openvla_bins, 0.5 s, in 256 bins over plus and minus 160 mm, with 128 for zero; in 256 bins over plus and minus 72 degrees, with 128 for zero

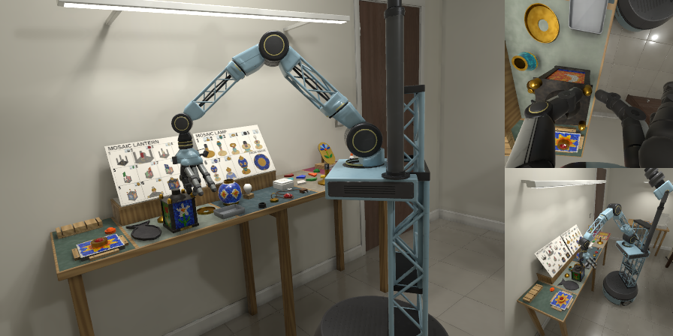R -251 91 1388, 10 98 19, 63 9 -77, 22, tips 0 -24 176, 30 124 157, 0 21 178, -30 125 157. Base. Camera 502, -9 -98 -20

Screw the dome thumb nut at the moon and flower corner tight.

129 134 130 122 50 114 19 128 133 127 128 128 128 128 124 128 128 128 128 128 128 128
